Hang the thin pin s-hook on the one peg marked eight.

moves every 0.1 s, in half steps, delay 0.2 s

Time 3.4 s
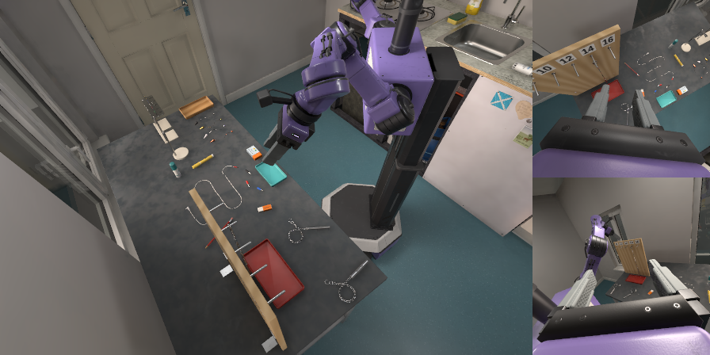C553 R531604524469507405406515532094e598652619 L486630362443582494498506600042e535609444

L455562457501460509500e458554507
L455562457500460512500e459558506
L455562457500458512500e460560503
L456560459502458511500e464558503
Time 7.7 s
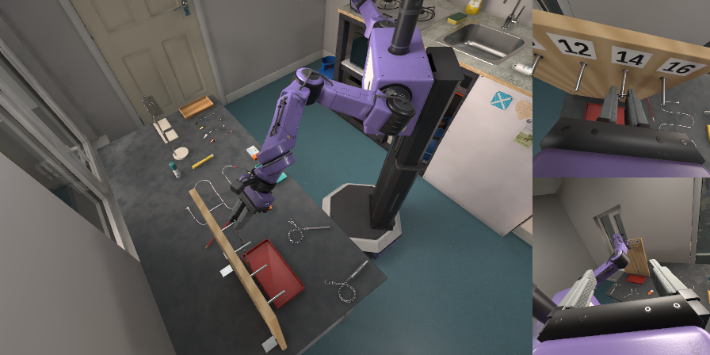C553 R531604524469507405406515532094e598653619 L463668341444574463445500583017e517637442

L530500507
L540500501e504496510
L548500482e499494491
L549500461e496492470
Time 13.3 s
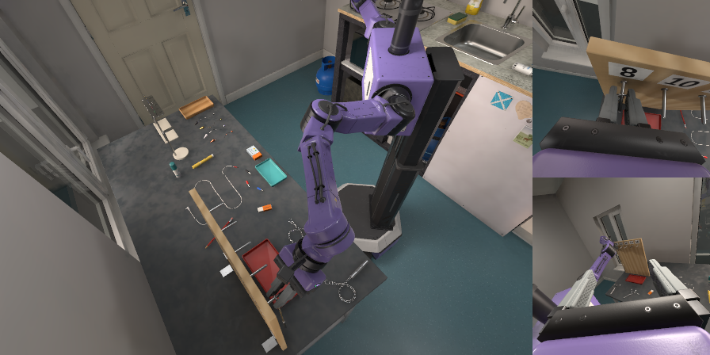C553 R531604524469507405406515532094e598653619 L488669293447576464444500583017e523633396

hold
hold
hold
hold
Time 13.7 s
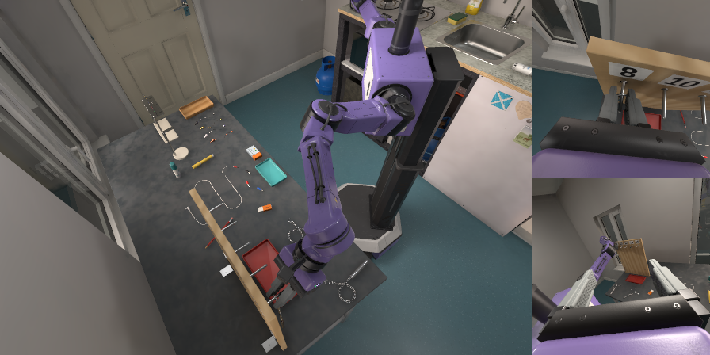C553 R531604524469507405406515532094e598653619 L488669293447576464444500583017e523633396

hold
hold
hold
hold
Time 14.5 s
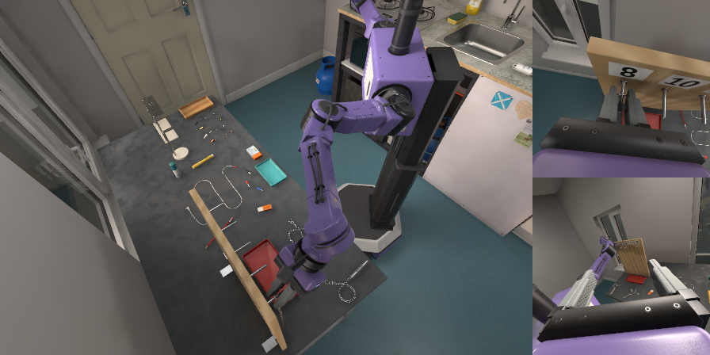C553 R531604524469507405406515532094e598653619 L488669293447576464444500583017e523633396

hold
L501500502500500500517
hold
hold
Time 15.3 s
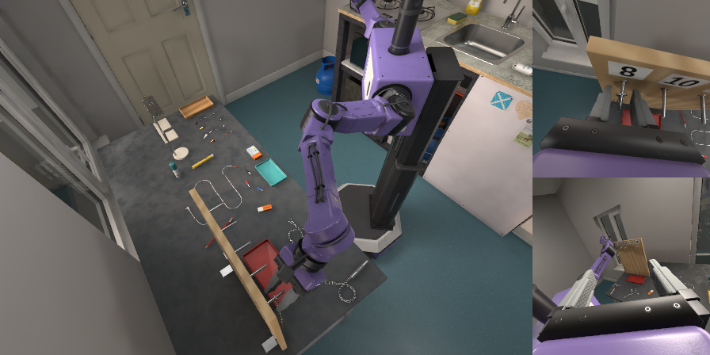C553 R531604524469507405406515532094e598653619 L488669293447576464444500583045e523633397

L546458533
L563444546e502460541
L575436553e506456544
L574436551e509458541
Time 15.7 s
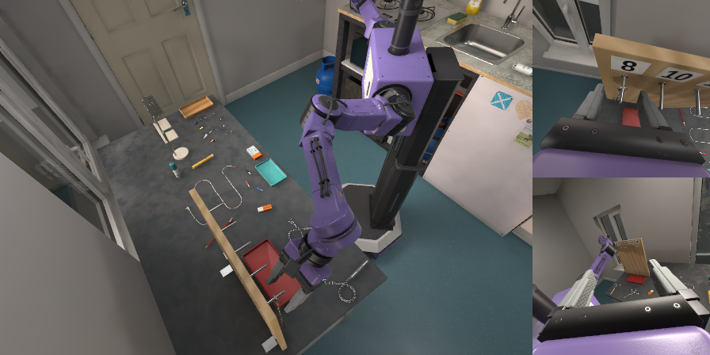C553 R531604523469507405406515532094e598653619 L493664297447576464444500583059e523628402

L561448542
L545464531
L526480515
L510492505
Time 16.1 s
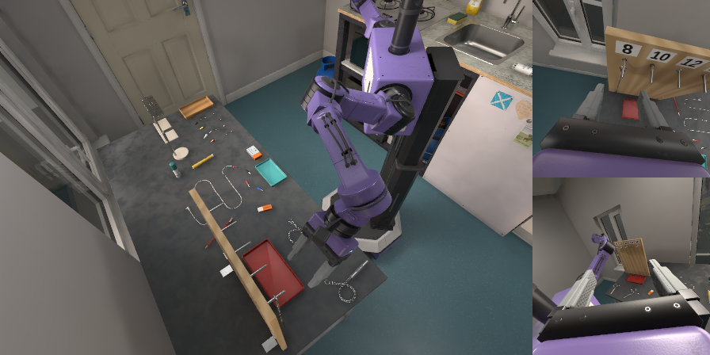C553 R532604524469507405406515532094e598653619 L506653305446576463444500583059e525621409

hold
hold
hold
hold
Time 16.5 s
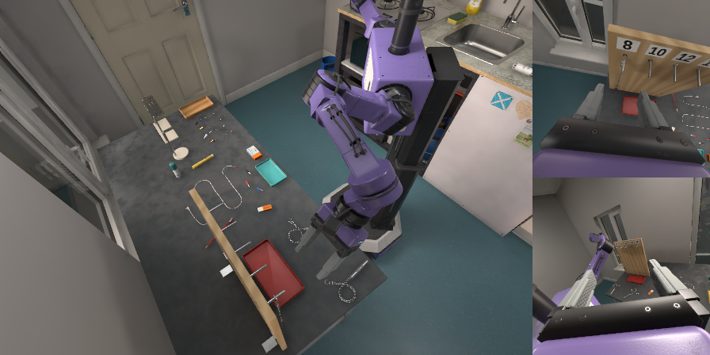C553 R531604524469507405406515532094e598653619 L508651307447576464444500583059e525620409

hold
hold
hold
hold
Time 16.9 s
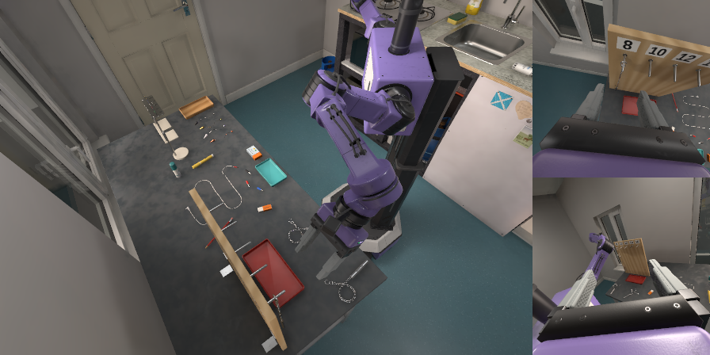C553 R531604524469507405406515532094e598653619 L508651307447576464444500583059e525620409

hold
hold
hold
hold
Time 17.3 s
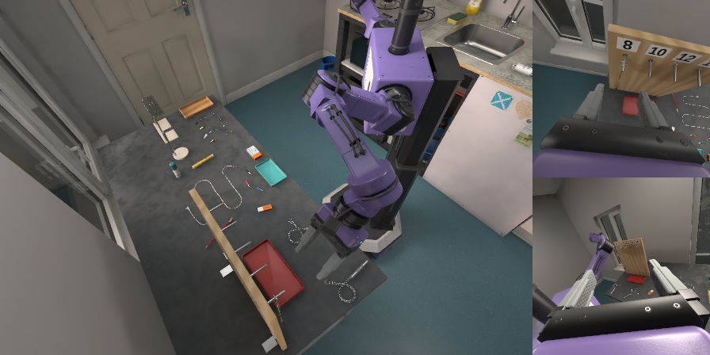C553 R531604524469507405406515532094e598653619 L508651307447576464444500583059e525620409

done
